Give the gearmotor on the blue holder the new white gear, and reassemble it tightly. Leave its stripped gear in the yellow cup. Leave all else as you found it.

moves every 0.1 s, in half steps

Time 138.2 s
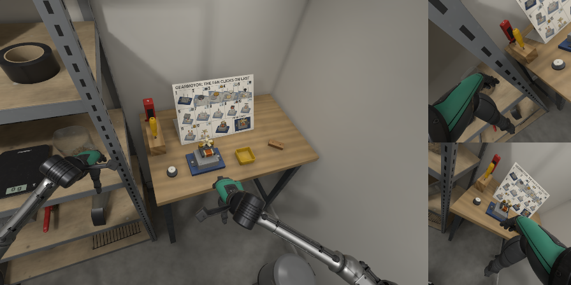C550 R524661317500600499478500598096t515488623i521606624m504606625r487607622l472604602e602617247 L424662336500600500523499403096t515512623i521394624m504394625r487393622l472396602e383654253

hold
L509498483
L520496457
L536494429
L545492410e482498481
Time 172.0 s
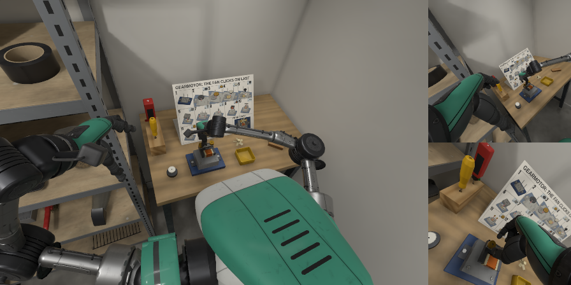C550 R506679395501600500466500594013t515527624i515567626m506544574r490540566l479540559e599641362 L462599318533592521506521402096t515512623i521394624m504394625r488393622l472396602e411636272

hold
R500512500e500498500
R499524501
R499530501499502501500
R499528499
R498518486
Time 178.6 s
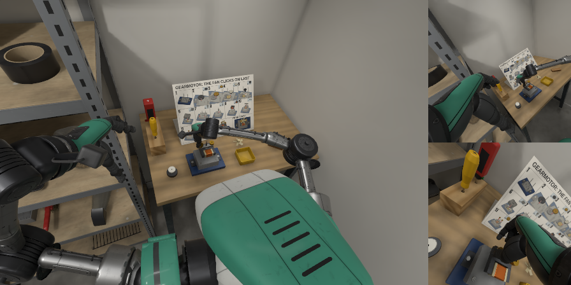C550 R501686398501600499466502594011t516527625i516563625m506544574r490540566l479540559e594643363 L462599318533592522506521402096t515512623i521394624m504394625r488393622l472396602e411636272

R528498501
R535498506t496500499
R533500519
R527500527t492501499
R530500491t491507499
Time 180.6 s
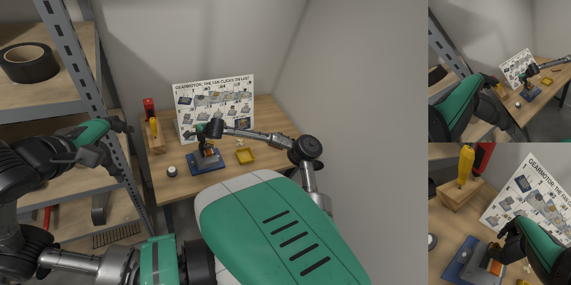C550 R506685398500600499466501594020t521520625i515566625m506544574r490540566l479540559e599643363 L462599317533592522506521402096t515512623i521394624m504394625r488393622l472396602e411636272

R529500490t492508499
R531500442t495512498
R513500443t499506499
R490498480t502501500e494492500
R483498502
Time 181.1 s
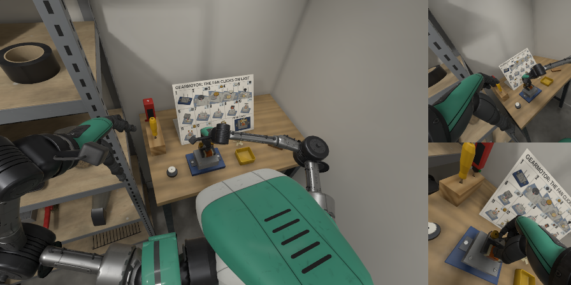C550 R510686392500600499467501594012t513529624i514569626m506544574r490540566l479540559e604643362 L463599318533592521506521402096t515512623i521394624m504394625r488393622l472396602e411636273

Rt502498500
Ri501496499
Ri501495499
R495498494
R485500489i501495499
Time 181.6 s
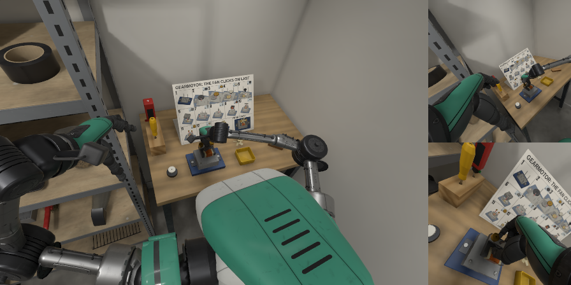C550 R509686393500600499467501594014t515527624i514569625m506544574r490540566l479540559e603643362 L463599318533592521506521402096t515512623i521394624m504394625r488393622l472396602e411636272

R472500485i501494499
R469500474
R475500469i502489499
R476500506i502487498
R472498558i501488498
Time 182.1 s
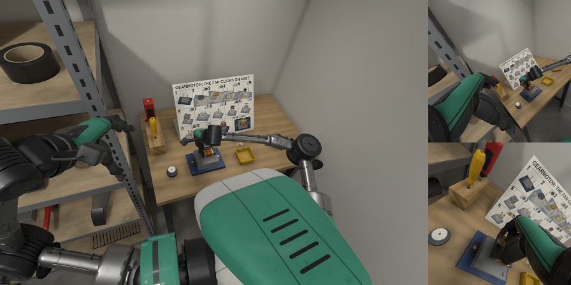C550 R503686391500600499466501594011t515527624i516564625m506544574r490540566l479540559e597643363 L462599318533592521506521402096t515512623i521394624m504394625r487393622l472396602e411636272

R486498559i500499500
R509500522i499504501
R527500500i499506501
R535500506e533496497
R533500519t494500500
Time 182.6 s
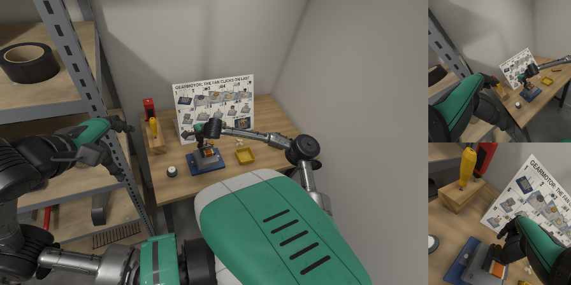C550 R504685397500600499466501594014t522526624i515565625m506544574r490540566l479540559e598643363 L462599318533592521506521402096t515512623i521394624m504394625r487393622l472396602e411636272

R527500530
R529502496
R534500448t493512499
R517500441t498507499
R491498476t501501500
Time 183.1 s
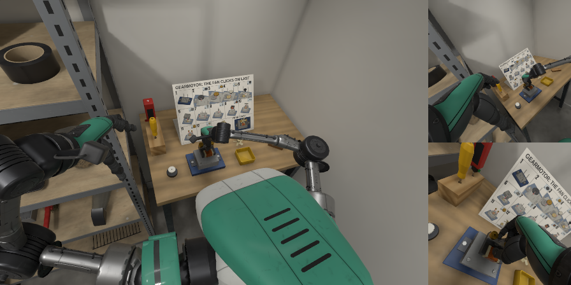C550 R511686392500600499467501594012t512528624i515567626m506544574r490540566l479540559e605644362 L463599318533592521505521402096t515512623i521394624m504394625r488393622l472396602e411636273

R472498496
R464500493
R466500477t501499500i501495499e473492503
R475500469i502491499e482488501
R476498506i502489498
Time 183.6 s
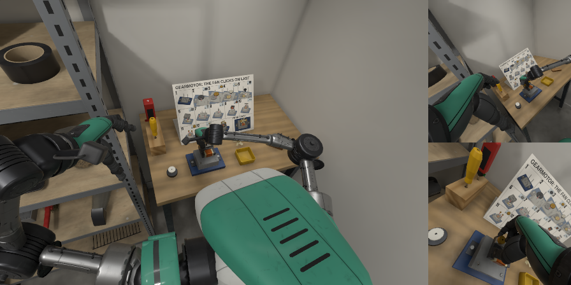C550 R504686390500600499467501594016t515527624i515573626m506544574r490540566l479540559e599642363 L462599318533592521506521402096t515512623i521394624m504394625r487393622l472396602e411636273

R472498558i501489498
R486500559i500498499
R507502523i499502501
R527500503i499503501
R537500505
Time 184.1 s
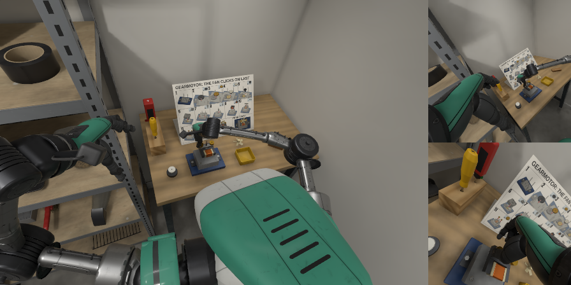C550 R503686397500600499466501594012t520527624i515565625m506544574r490540566l479540559e596643363 L462599318533592521506521402096t515512623i521394624m504394625r487393622l472396602e411636272

R533500519t494500500i500501500
R526500528
R529500496t492508499
R532502443t496511498e540492493
R516500440t499505499
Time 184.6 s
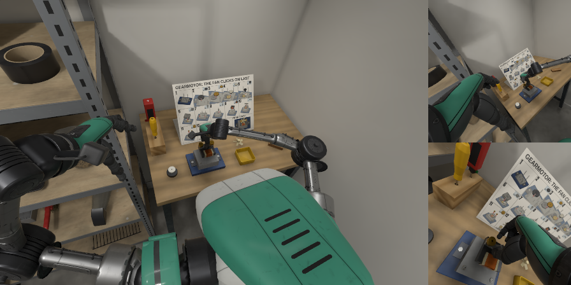C550 R510686395500600499467501594012t513527624i515566625m506544574r490540566l479540559e604643362 L463599319533592521505521402096t515512623i521394624m504394625r488393622l472396602e411636272

R491498476t501500500
R470498497
R464500493
R467500479t501499500i501494499
R479500471i501491499
